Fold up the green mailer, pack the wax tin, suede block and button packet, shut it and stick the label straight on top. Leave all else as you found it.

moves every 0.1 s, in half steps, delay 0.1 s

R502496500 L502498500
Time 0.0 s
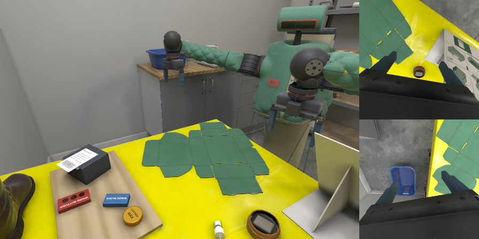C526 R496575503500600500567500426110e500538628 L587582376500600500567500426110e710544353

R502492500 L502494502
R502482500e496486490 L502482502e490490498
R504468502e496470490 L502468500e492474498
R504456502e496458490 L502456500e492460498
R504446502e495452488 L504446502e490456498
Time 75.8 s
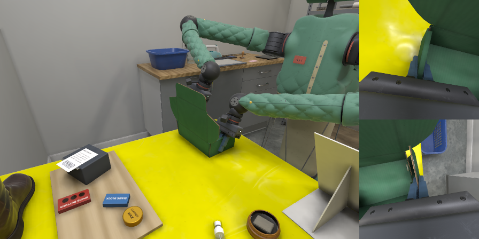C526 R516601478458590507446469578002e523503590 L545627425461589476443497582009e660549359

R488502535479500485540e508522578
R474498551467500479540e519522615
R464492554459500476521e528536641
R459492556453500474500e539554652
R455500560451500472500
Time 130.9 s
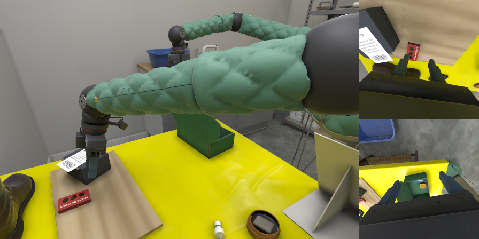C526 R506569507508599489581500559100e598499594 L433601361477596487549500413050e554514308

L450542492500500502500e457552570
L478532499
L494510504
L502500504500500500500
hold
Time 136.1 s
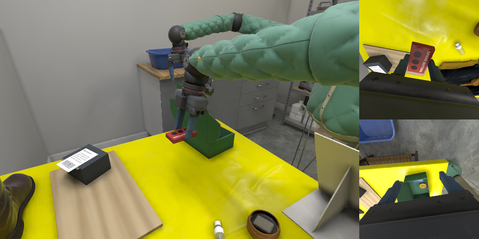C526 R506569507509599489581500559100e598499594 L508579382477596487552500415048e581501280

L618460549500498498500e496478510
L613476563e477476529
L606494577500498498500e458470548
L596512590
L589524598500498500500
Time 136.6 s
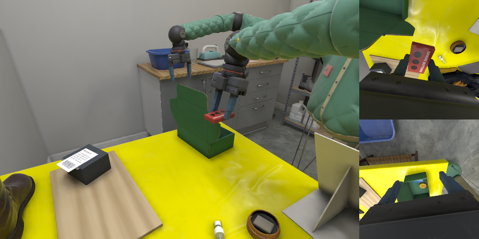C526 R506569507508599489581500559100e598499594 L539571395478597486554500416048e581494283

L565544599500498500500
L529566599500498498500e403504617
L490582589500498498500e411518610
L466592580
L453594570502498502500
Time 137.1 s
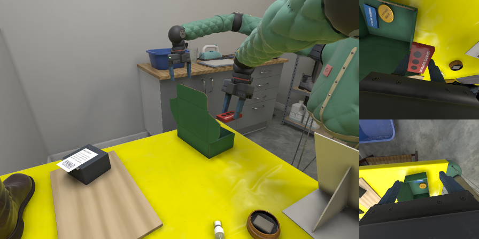C526 R506569507508599489581500559100e598499594 L550585420479597485556499417048e559492310

L451600562e438562583
L458604550e447568576
L470606537e459570558
L483598521e470568541
L492582506e479558527
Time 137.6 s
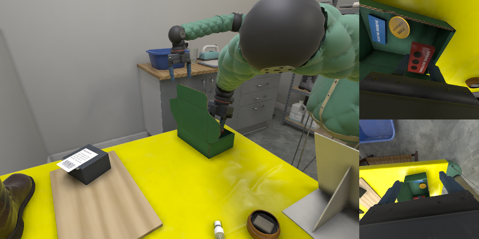C526 R506569507508599489581500559100e598499594 L539613436479597485557499418048e544507330

L498560500e487548515
L502542498e491536512
L502522498
L500506498500498500500
hold
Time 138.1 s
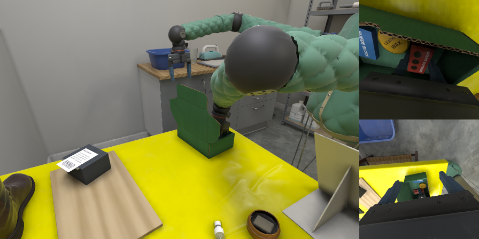C526 R506569507508599489581500559100e598499594 L538629437478597485557500418048e541516335

L502498498500500500500
hold
R502496498500500500460 L502498498500500500510
R502496498500500500460
R502496498500500500460
hold
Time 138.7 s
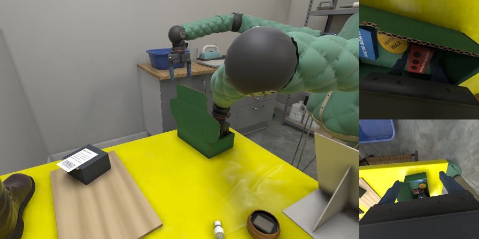C526 R506569507509599489581500559100e598499594 L538629437479597485557500418058e541516334

hold
hold
R502498498502500500460
R502498498502500500480
hold
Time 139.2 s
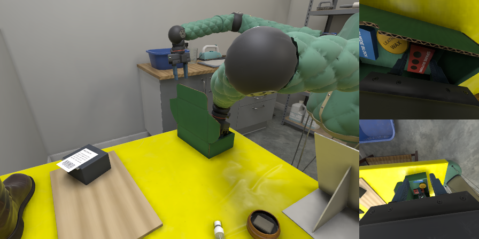C526 R506569507509599489581499559045e598499594 L538629437479597485557500418058e541516334

hold
L502478500
L502440500
L502406498500508500500e515448481
L506384494498520498500e523428475
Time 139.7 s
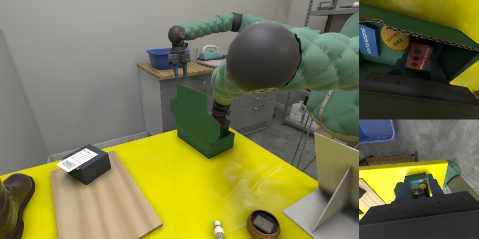C526 R506569507509599489581499559044e598499594 L538623437479597485557500418058e542513333

L507390488494540494500e527432471
L511414481490562492500e527450467
L513440479490574492500e524466465
L513456477490578490500e524474465
L513468477490578490500
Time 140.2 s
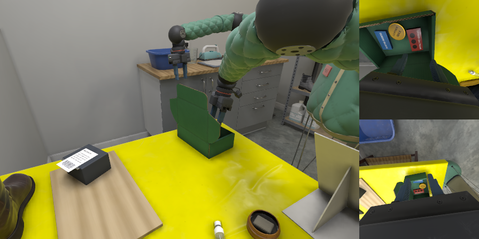C526 R506569507509599489581499559044e598499594 L540599434477597489517493402058e550497324

L513474477490576492500
L515476479488578493500e519492471
L513478479488578493500e519490473
L513480479490578492500e521492471
L511480477490580492500
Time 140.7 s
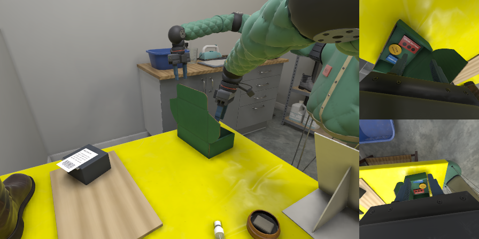C526 R506569507509599489581499559044e598499594 L543592428479598495447484417058e556492314

L509480480490578494500
L507482480488578495500e515504473
L505482480490578496500e517498477
L503480480490578496500e519498475
L501480480490578498500e517504475
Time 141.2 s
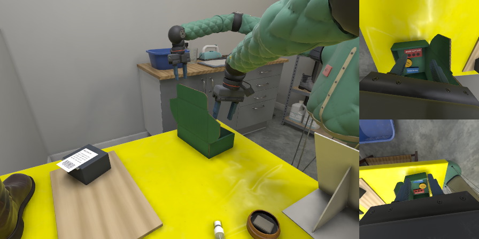C526 R506569507509599489581499559044e598499594 L545587422482598500404483477058e563490304

L499480480492580498500e519506473
L497478480492580498500e517508477
L495480480492578500500e517510477
L493480482492580500500e515510477
L491480482494578502500e515512477
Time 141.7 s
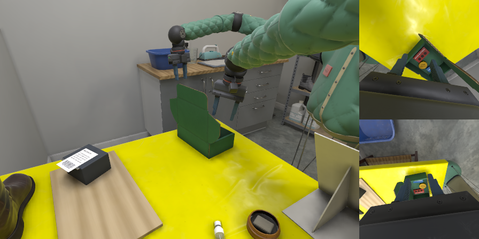C526 R506569507509599489581499559044e598499594 L544583417485599504414485548058e570490296

L491480482494578502500e515512477
L489482480494580502500e515514477
R500498494 L489482482496578502500e513516481
R495502480 L487482483496580502500e511516481
R488508457 L489484484496578504500e507516486
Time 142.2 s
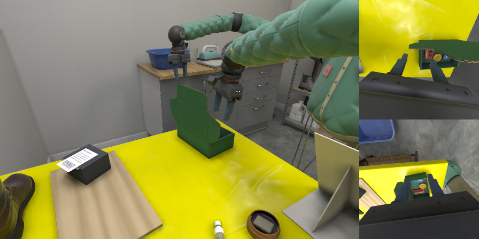C526 R506569506509599489581499559044e598499594 L541578412488599509470488594058e576493288

R479514433502502498500 L489486484496578504500e505516488
R472518413e430508423 L491490484496578504500e504516492
R467522399502502498500e426512411 L491492486496580504500e502516492
R467522401502504498500e428516409 L493496488496578504500e498516496
R470520405502504498500e432520409 L498502492498578504500e496518498
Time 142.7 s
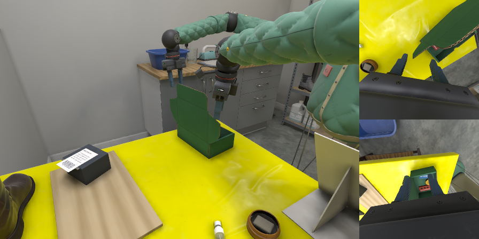C526 R499573487510599491581497558044e585499579 L537575408493599513541491591058e579497283

R477516425502502498500e446520422 L500506496498568504500e492518500
R486510449e461518442 L502508500500550504500
R493504474e476514465 L502506504500528504500
R500498492 L504500504500512502500
hold
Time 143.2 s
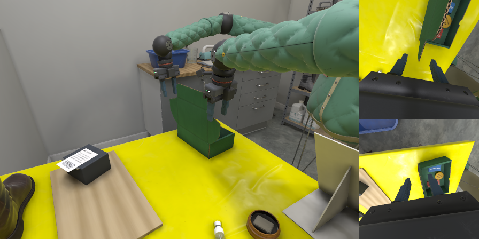C526 R493578469512599492582494556044e574501564 L536578406497599515582494558058e580500282

hold
hold
hold
R502506502500500500484 L502506502500498500470
R504514504 L504516502
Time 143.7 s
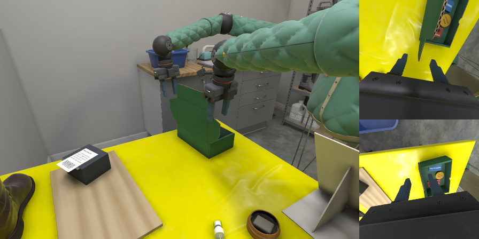C526 R493578469512599492582495557044e573501563 L537578406497599515582494556058e580500281

R504528504 L504528502498500502500
R504536506498500502500 L506536502
R504532506 L506532502500498502500
R504520504e492520492 L504520502
Re491512488 L504508502
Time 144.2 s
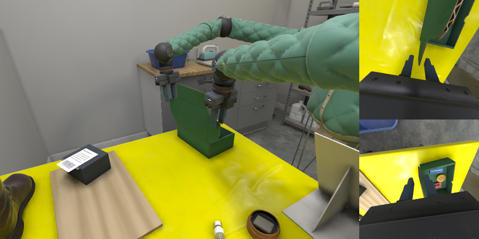C526 R493586470512599491582495557028e573505565 L537586406496599514582495557028e578504282

Le490496510
R504496502
hold
hold
hold
